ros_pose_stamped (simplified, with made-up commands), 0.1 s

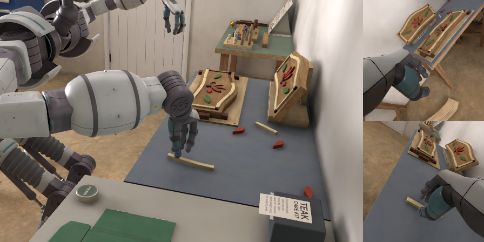R 633 -318 52, 0 0 -100, 34 94 0, 24, tips 21 36 154, 33 80 155, 9 81 155. L 454 681 177, 0 0 -100, -86 51 0, 26, tips 22 -35 153, 34 -81 155, 9 -82 154. Camera 721 -1272 609, -9 89 -44, 99 12 6
right_pose: {position: {x: 0.6332, y: -0.3183, z: 0.0523}, orientation: {x: -0.173, y: -0.985, z: -0.002, w: 0.001}}
right_gripper: {position: 0.0240}
right_thumb: {thumb_x: 0.0210, thumb_y: 0.0360, thumb_z: 0.1537}
right_index: {index_x: 0.0335, index_y: 0.0801, index_z: 0.1548}
right_middle: {middle_x: 0.0095, middle_y: 0.0807, middle_z: 0.1548}
left_pose: {position: {x: 0.4535, y: 0.6812, z: 0.1765}, orientation: {x: -0.495, y: 0.869, z: 0.000, w: 0.002}}
left_gripper: {position: 0.0264}
left_thumb: {thumb_x: 0.0215, thumb_y: -0.0345, thumb_z: 0.1530}
left_index: {index_x: 0.0336, index_y: -0.0809, index_z: 0.1545}
left_middle: {middle_x: 0.0089, middle_y: -0.0817, middle_z: 0.1541}

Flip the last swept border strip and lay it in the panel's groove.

right_pose: {position: {x: 0.6328, y: -0.3097, z: 0.0343}, orientation: {x: -0.173, y: -0.985, z: -0.002, w: 0.001}}
right_gripper: {position: 0.0205}
right_thumb: {thumb_x: 0.0210, thumb_y: 0.0380, thumb_z: 0.1537}
right_index: {index_x: 0.0335, index_y: 0.0782, index_z: 0.1548}
right_middle: {middle_x: 0.0095, middle_y: 0.0787, middle_z: 0.1548}
left_pose: {position: {x: 0.4541, y: 0.6813, z: 0.1762}, orientation: {x: -0.495, y: 0.869, z: 0.000, w: 0.001}}
left_thumb: {thumb_x: 0.0215, thumb_y: -0.0343, thumb_z: 0.1531}
left_index: {index_x: 0.0336, index_y: -0.0814, index_z: 0.1546}
left_middle: {middle_x: 0.0088, middle_y: -0.0818, middle_z: 0.1547}
